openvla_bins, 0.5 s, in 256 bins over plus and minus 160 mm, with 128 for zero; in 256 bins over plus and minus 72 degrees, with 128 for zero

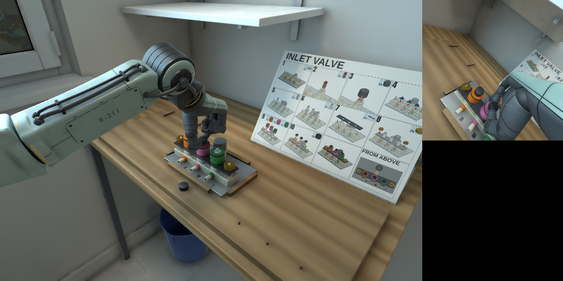R -18 6 661, 4 83 55, 48 -50 72, 9, tips 22 36 128, 24 74 131, 8 54 77, -13 51 70. Base. Camera 448, -2 -86 -52

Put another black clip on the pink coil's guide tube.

128 128 128 128 127 128 23 128 125 129 127 131 129 128 128 128 128 128 128 128 128 128
